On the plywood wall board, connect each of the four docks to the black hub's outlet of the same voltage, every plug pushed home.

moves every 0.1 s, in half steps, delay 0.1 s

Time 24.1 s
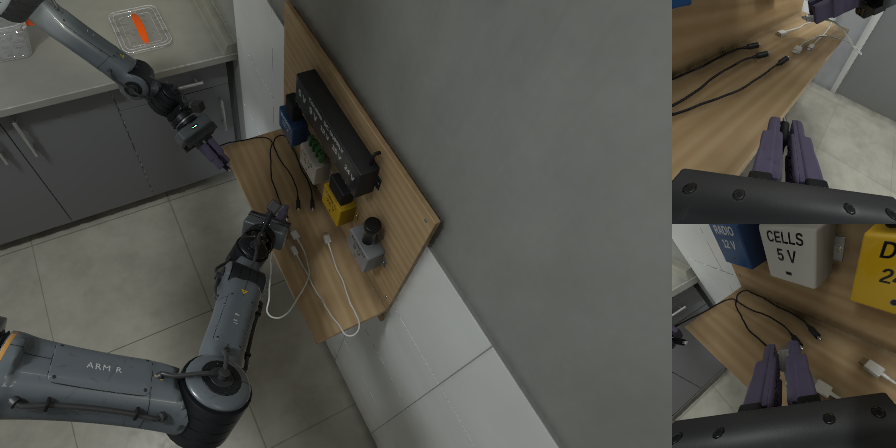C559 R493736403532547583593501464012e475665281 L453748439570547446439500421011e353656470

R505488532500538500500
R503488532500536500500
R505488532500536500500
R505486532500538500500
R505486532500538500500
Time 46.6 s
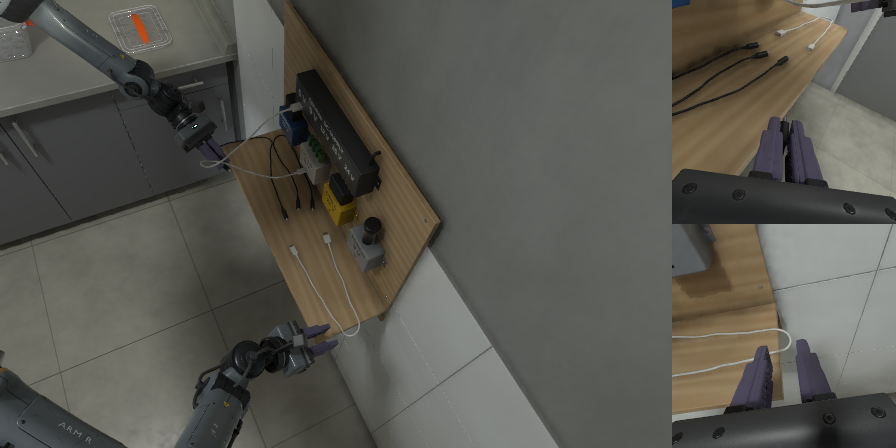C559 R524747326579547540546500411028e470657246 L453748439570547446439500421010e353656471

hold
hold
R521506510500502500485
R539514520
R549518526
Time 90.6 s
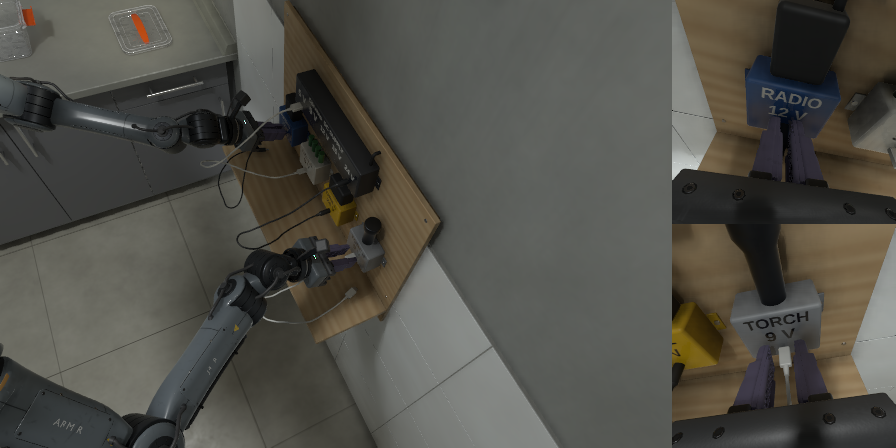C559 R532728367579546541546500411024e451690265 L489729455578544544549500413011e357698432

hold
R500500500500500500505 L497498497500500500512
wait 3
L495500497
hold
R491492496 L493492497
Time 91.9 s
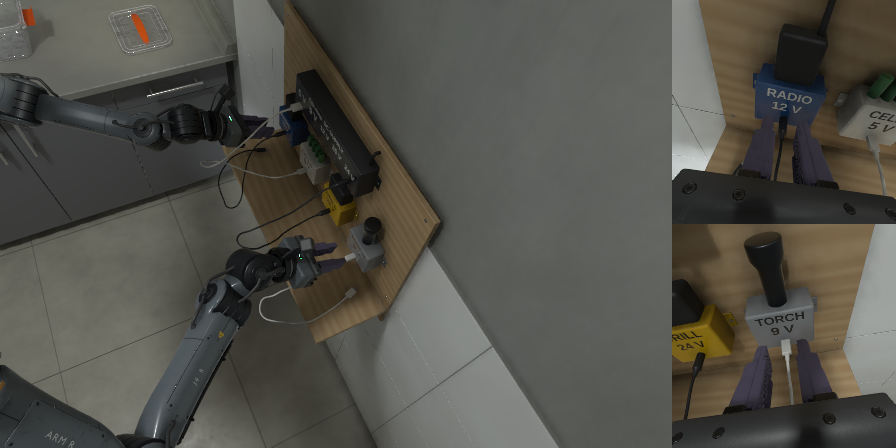C559 R524720363578546541547500412029e450688258 L480720450579544543549499413023e349698434

R486504452500470500500 L413512513498526502500
R493516446500464500500 L410526521498532502500
R498522445500462500500 L423540523499530504500
R499528449500462500500 L446556524498526502500
R506538454500464500500 L472576522498520500500
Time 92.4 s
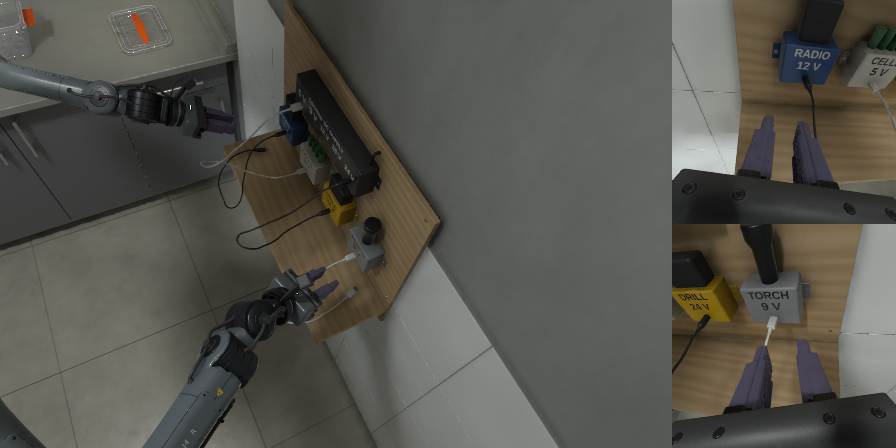C559 R520723347561546564573499431029e448674234 L457728455586546521524500403023e321684448

R513554466500470502500 L494590520500512502500
R521572483498478502500 L508584517500508500500
R530584498500484500500 L509566514
R528580506500488500500 L504542511500502500500
R520566506500490500500 L501518504500502502500
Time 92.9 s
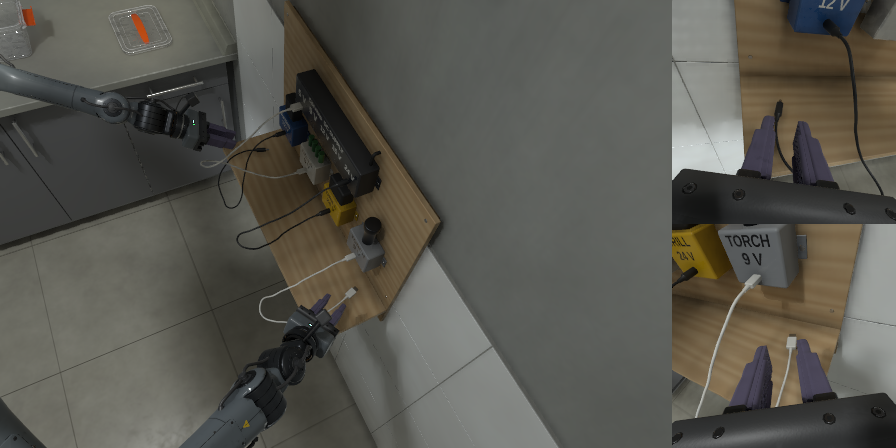C559 R526741343547546575585500447029e450675236 L457747459587546515517499401023e325687446

R515540503500494500500 L500504500
R506518501
hold
hold
hold
R510508518 L509502502500508500508
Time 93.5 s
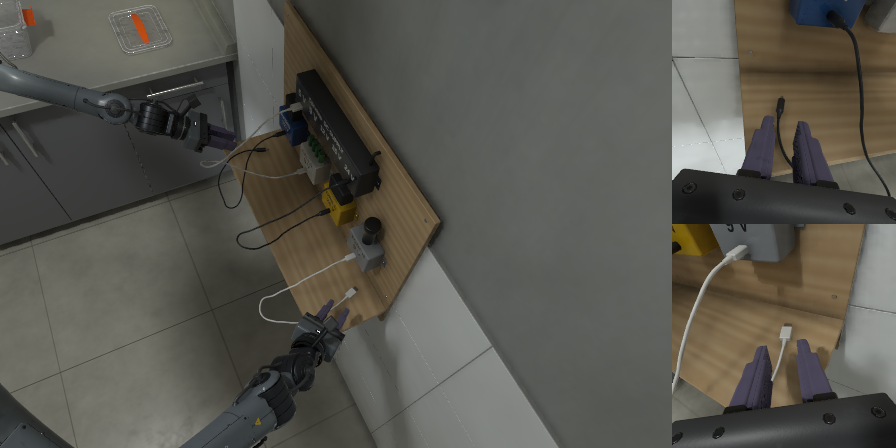C559 R528748344544546577587500450029e451679242 L457748459587547514516499401023e326687445

R522516534498500500500 L517506504500516500500
R529518547 L522504509500520500500
R529520547 L522506508500522500500
R521520539 L520508506500524500500
R514516528 L522508506500524500500
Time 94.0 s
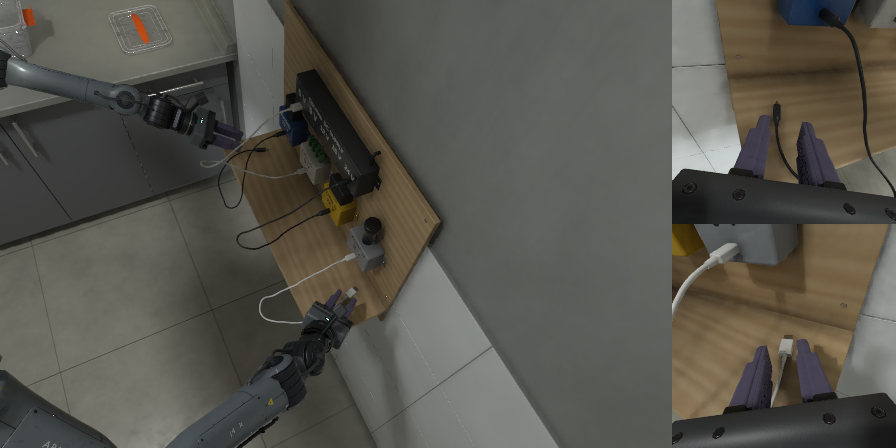C559 R534752353544547576587500450029e455682254 L462750460588547502502500400031e332686449

R512514518 L522508506500524500500
R508514510 L521508504500524500500
R506514509 L522506506500524500500
R504514509 L520508506500522500500
R503508505 L522508506500522500500
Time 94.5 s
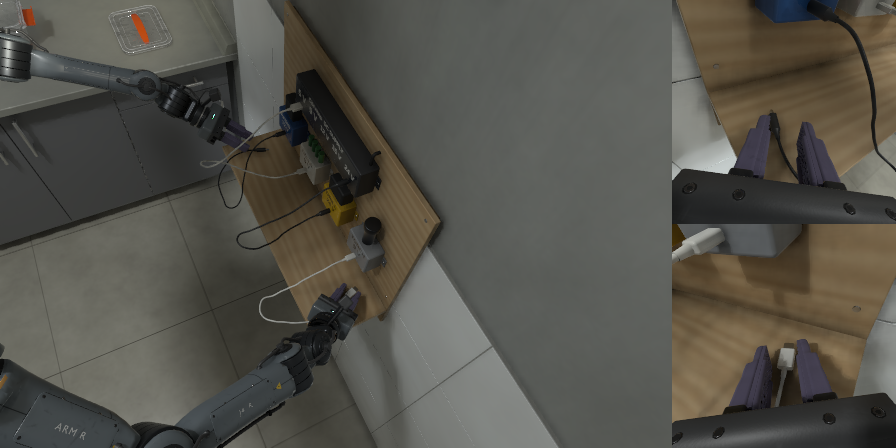C559 R537757358544547576587500450029e457684262 L468752462587546481479500402031e344683453

L519508504500522502500
L519508502500520502500
L515508503500516500500
L513510501
L512512497500504500500
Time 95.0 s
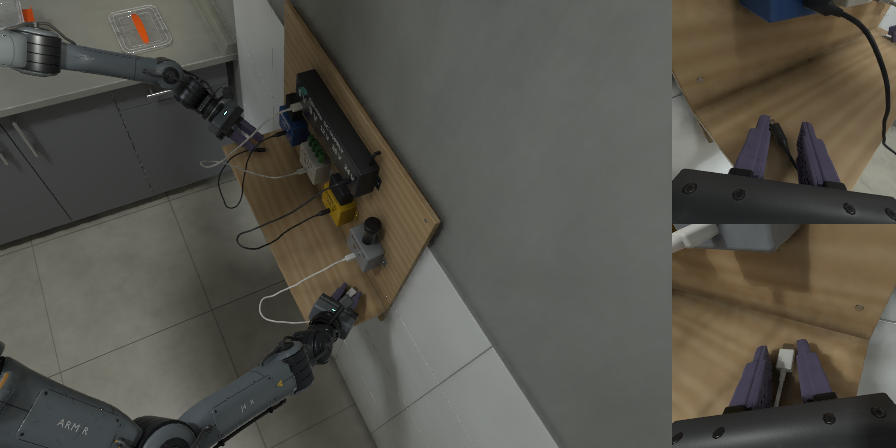C559 R537758358544547576587500450029e457684263 L473754463581547465461500408031e359679455

L509516494
L509516496
L505510497
hold
hold
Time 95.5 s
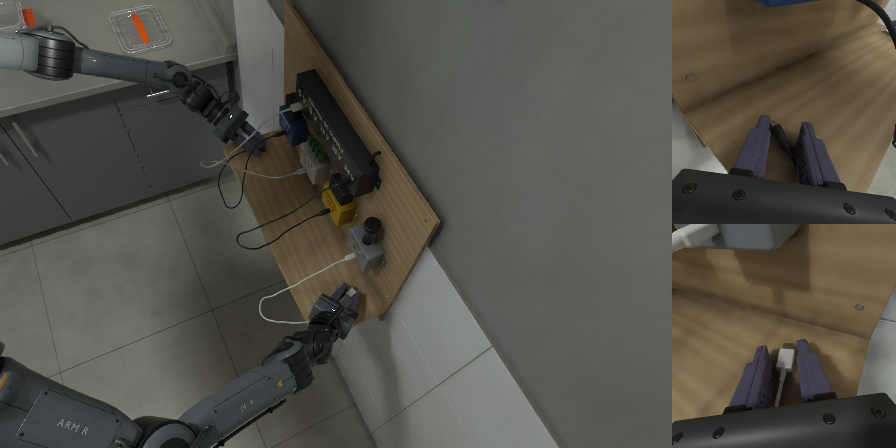C559 R537758358544547576587500450029e457684263 L475757462581546464459500409031e366680453

hold
hold
R500500502500500500471 L500500502502500500469
hold
L500500500
hold
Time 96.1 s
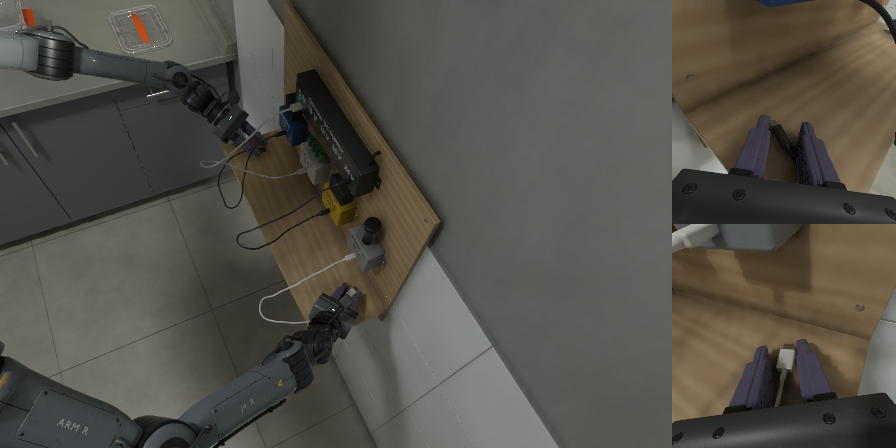C559 R537758359544547576587500450029e457684264 L475758462581547464459501409027e366680453

hold
hold
hold
hold
R497492495 L494492501
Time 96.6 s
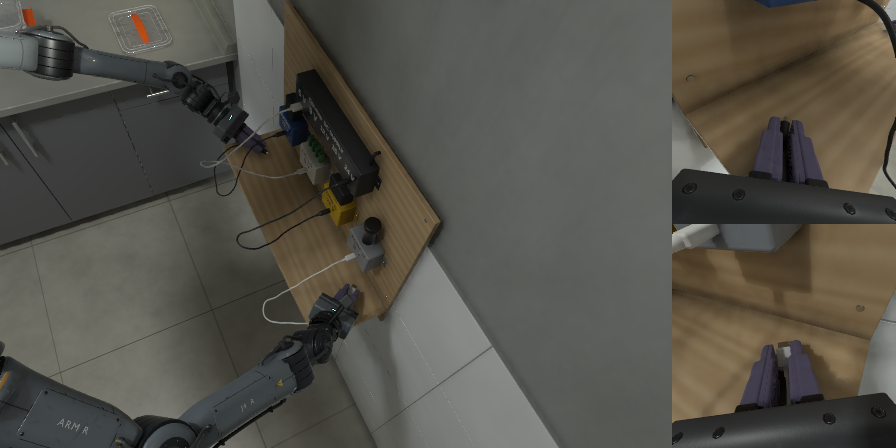C559 R537758359544547576587500450016e457684264 L475757462581547464459501409011e365680453

R491478486 L487478505
R485464477500504500500 L482470504498492500500
R480450474500512500500e478494437 L484468499498480500500
R472436467500520500500 L483464496500472500500e413522494
R468422464500526500500 L482458494500466500500
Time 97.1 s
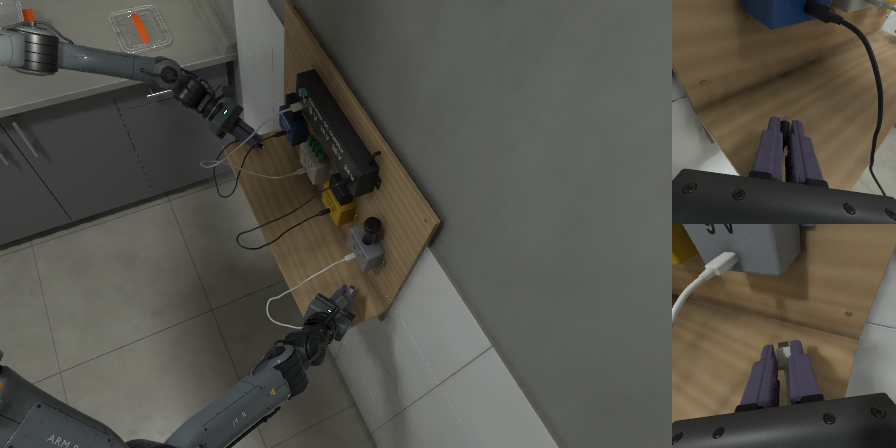C559 R534750354548547574584500446016e454683253 L472752463583547470466500406011e354680455

R469410468500526498500 L484454493500462498500
R475406479502518498500 L485452495500462498500
R479402488503512497500 L483450496500462500500
R485400495503508497500 L485444495500464500500
R485398499503506497500 L487432495502470498500
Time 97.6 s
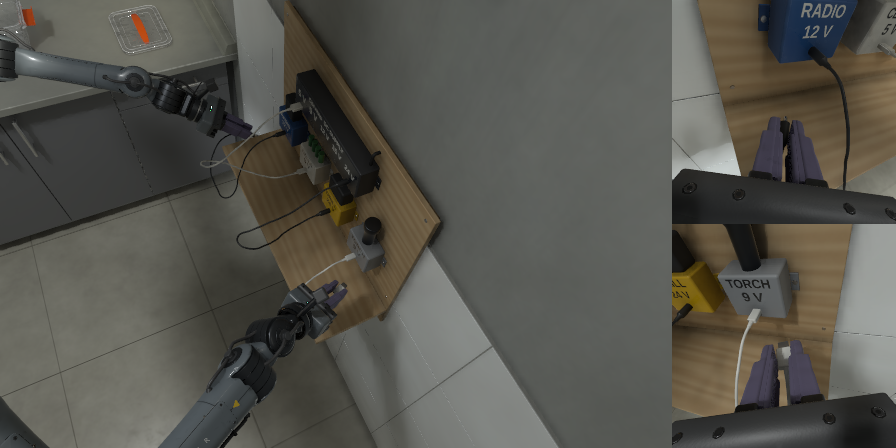C559 R526726347562546564572499431016e449676236 L467739461588547500500500400011e334684452

R486396501502504498500 L489416496501484496500
R486398501502504498500 L493404495501492496500
R488402501504506499500 L495396497502494498500e484472520
R489414498 L495394495500496498500e488470521
R492432500502502498500 L495392495499496496500
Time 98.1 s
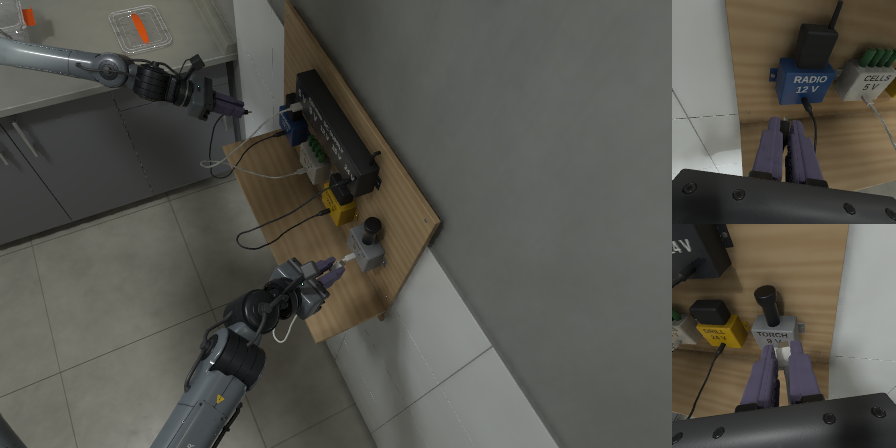C559 R522698347566543561568500427016e452666229 L464715460588545515517500401011e326679455

R494458501500502498500 L499394494501496496500
R496484501500502500500 L502400489502496498500
L513412475500492498500
L527428453500490498500
L539444434500488498500
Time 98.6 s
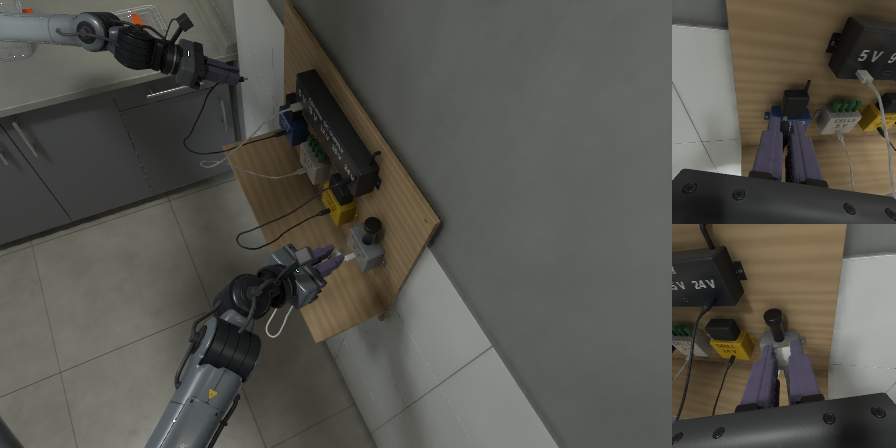C559 R520688347567543560567500426016e453662228 L464687457588542520522500402011e328672461

L547454422502488498500
L552460417502488498500
L551462415500486500500
L553470415500486500500
L553482415498488500500
